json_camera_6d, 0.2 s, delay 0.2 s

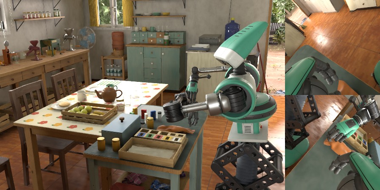R 362 48 2105, 2 95 30, -34 29 -90, 52, tips 15 14 124, 24 80 125, 7 80 125, -10 40 66, -21 39 59. L 318 185 1908, -1 97 26, -72 17 -67, 19, tips 15 -30 124, 24 -64 125, 6 -64 125, -9 -40 66, -22 -39 59. Base. Camera 1594, -2 -96 -29
{"right": {"position": [0.362, 0.048, 2.105], "rotation": [0.940, 0.086, -0.329, -0.340, 0.286, -0.896], "gripper": 0.052, "thumb": [0.015, 0.014, 0.124], "index": [0.024, 0.080, 0.125], "middle": [0.007, 0.080, 0.125], "ring": [-0.010, 0.040, 0.066], "little": [-0.021, 0.039, 0.059]}, "left": {"position": [0.318, 0.185, 1.908], "rotation": [0.692, 0.193, -0.696, -0.722, 0.172, -0.670], "gripper": 0.019, "thumb": [0.015, -0.030, 0.124], "index": [0.024, -0.064, 0.125], "middle": [0.006, -0.064, 0.125], "ring": [-0.009, -0.040, 0.066], "little": [-0.022, -0.039, 0.059]}, "base": [0.000, 0.000, 0.000]}

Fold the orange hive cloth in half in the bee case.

{"right": {"position": [0.362, 0.048, 2.105], "rotation": [0.940, 0.086, -0.329, -0.340, 0.285, -0.896], "gripper": 0.051, "thumb": [0.015, 0.013, 0.124], "index": [0.024, 0.080, 0.125], "middle": [0.007, 0.080, 0.125], "ring": [-0.010, 0.040, 0.066], "little": [-0.020, 0.039, 0.059]}, "left": {"position": [0.309, 0.184, 1.906], "rotation": [0.520, 0.228, -0.823, -0.853, 0.093, -0.514], "gripper": 0.042, "thumb": [0.015, -0.018, 0.124], "index": [0.024, -0.076, 0.125], "middle": [0.006, -0.076, 0.125], "ring": [-0.009, -0.040, 0.066], "little": [-0.021, -0.039, 0.060]}, "base": [0.000, 0.000, 0.000]}
